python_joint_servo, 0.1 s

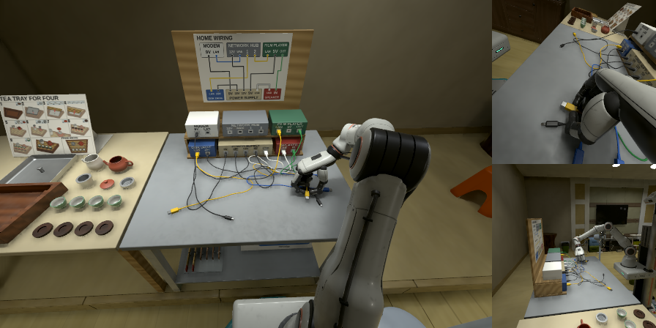R joints 26 37 84 -3 105 -142, 542 -119 6, -30 5 -95, 17 99 -1, 1, tips 24 49 154, 26 82 156, 9 62 101, -14 57 90, -30 56 81. Torso joints 378. Base. Head -2 42. Camera 26 152 651, 74 -3 -67, -3 -100 0
arm.servo_j([0.447, 0.643, 1.468, -0.044, 1.836, -2.486])
arm.gripper.move(0.001)
arm.move_thumb(0.024, 0.049, 0.154)
arm.move_index(0.026, 0.082, 0.156)
arm.move_middle(0.009, 0.062, 0.101)
arm.move_ring(-0.014, 0.057, 0.090)
arm.move_little(-0.030, 0.056, 0.081)
torso.move(0.378)
base.move(0.000, 0.000, 0.000)
head.move(-0.034, 0.732)

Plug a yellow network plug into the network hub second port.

arm.servo_j([0.456, 0.599, 1.478, -0.025, 1.845, -2.432])
arm.gripper.move(0.000)
arm.move_thumb(0.025, 0.053, 0.152)
arm.move_index(0.026, 0.080, 0.155)
arm.move_middle(0.009, 0.062, 0.097)
arm.move_ring(-0.014, 0.057, 0.085)
arm.move_little(-0.029, 0.057, 0.078)
